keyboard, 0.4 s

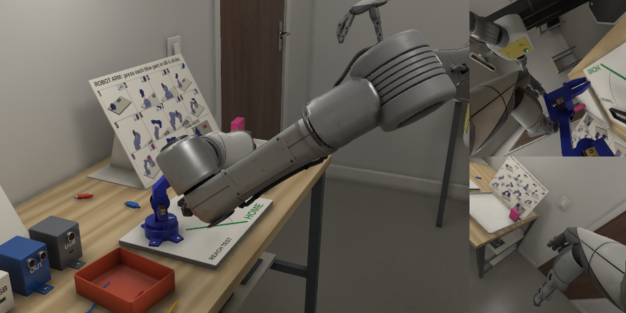R 399 243 1641, 0 100 0, -98 0 21, 104, tips 9 -10 133, 25 112 135, 6 113 135, -11 113 131. L -24 357 956, -26 22 94, -96 2 -27, 38, tips 13 -14 134, 15 -89 135, 7 -49 67, -12 -47 60. Camera 545, 0 36 93, 100 0 0

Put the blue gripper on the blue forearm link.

L> z2 thumb 1 43 12 index -6 -46 13
